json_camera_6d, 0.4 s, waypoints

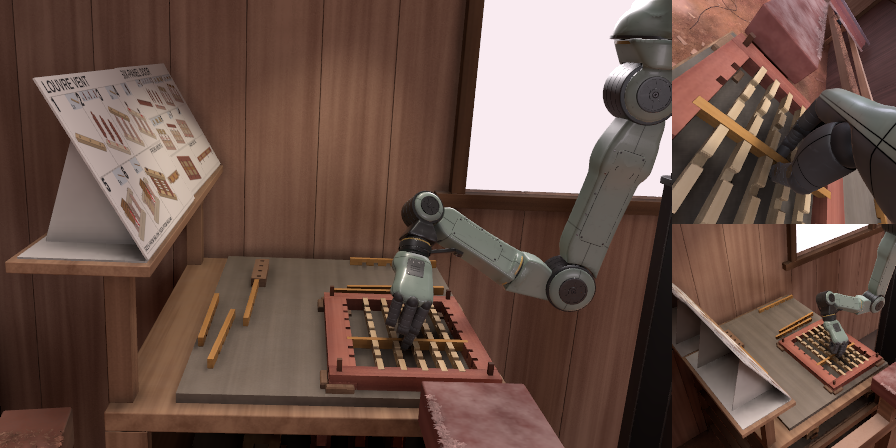R 135 225 1302, -24 94 26, -5 26 -97, 1, tips 19 42 149, 21 71 150, 8 53 85, -13 48 76. Base. Camera 592, 5 -97 -26
{"arm": {"position": [0.135, 0.225, 1.302], "rotation": [0.970, 0.244, 0.020, -0.045, 0.257, -0.965], "gripper": 0.001, "thumb": [0.019, 0.042, 0.149], "index": [0.021, 0.071, 0.150], "middle": [0.008, 0.053, 0.085], "ring": [-0.013, 0.048, 0.076]}, "base": [0.000, 0.000, 0.000]}

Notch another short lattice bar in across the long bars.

{"arm": {"position": [0.135, 0.225, 1.302], "rotation": [0.970, 0.244, 0.020, -0.045, 0.257, -0.965], "gripper": 0.006, "thumb": [0.019, 0.037, 0.149], "index": [0.020, 0.074, 0.150], "middle": [0.008, 0.053, 0.087], "ring": [-0.013, 0.048, 0.078]}, "base": [0.000, 0.000, 0.000]}
